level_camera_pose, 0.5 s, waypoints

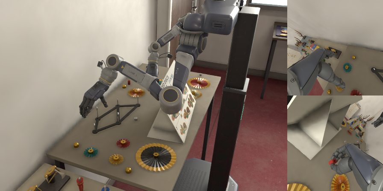R 66 850 1573, 0 100 0, -11 0 -99, 9, tips 15 34 124, 24 59 125, 6 57 125, -10 41 57, -22 41 52. L -223 714 1101, 0 100 0, 83 0 56, 96, tips 15 12 123, 21 -106 124, 4 -106 125, -13 -107 122, -28 -104 102. Base. Camera 1735, 0 50 86, 100 0 0
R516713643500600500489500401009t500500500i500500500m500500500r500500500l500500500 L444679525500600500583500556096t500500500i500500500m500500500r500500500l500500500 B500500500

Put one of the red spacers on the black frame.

R498703627500600499496499400000t501510497i499494498m500496498l500501499
